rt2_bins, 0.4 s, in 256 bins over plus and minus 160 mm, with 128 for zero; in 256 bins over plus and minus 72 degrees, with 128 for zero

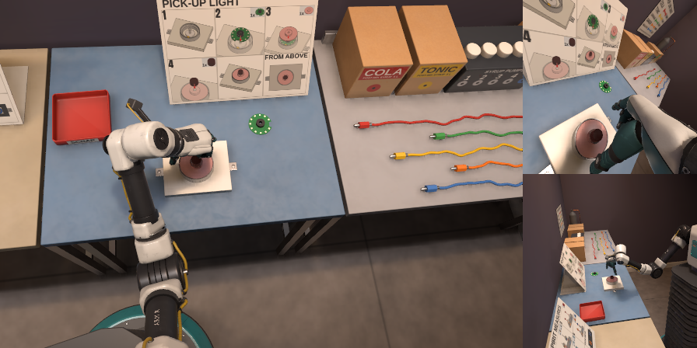R 508 -366 125, 0 -1 -100, 26 -97 1, 72, tips 15 -12 123, 15 106 124, 6 44 75, -10 41 66, -21 39 59. Base. Camera 82 -281 1075, 31 -22 -92, -32 -94 12

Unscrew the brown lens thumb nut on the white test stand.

0 127 130 128 129 129 128 65 128 128 128 128 128 128 128 128 128 128 128 128 128 128 128 128 128 128
